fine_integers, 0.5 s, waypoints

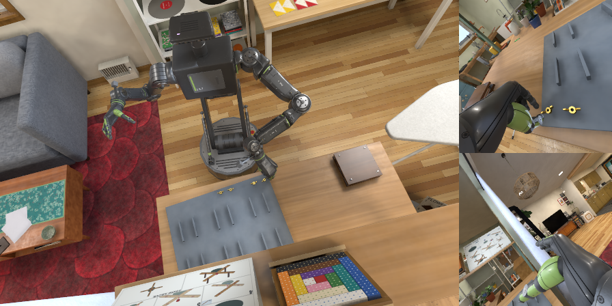R 316 -398 1210, 79 61 -8, 60 -73 32, 96, tips 15 -12 123, 21 106 124, 4 106 125, -13 107 122, -28 104 102. L 521 228 894, 0 0 -100, -78 -63 0, 5, tips 15 -32 124, 16 -61 125, 6 -43 74, -10 -40 66, -22 -39 59. Base. Camera 970 183 2226, -41 -9 -91, 8 99 -14
31649,-39849,121037,-18950,-10236,-19673,9600,1494,-1203,12307,2112,10565,12424,394,10633,12532,-1255,10668,12163,-2815,10436,10223,52064,22767,89431,-28335,13532,-30,475,1532,-3244,12397,1562,-6112,12483,637,-4325,7393,-982,-4001,6582,-2156,-3918,5929,0,0,0

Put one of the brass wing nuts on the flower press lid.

31635,-39854,121039,-18948,-10245,-19678,9600,1492,-1200,12307,2112,10562,12425,393,10631,12533,-1256,10666,12164,-2816,10434,10224,52056,22778,87642,-28331,13533,-46,616,1532,-3144,12397,1562,-6212,12483,637,-4325,7493,-983,-4003,6549,-2059,-3917,6013,-2,0,0
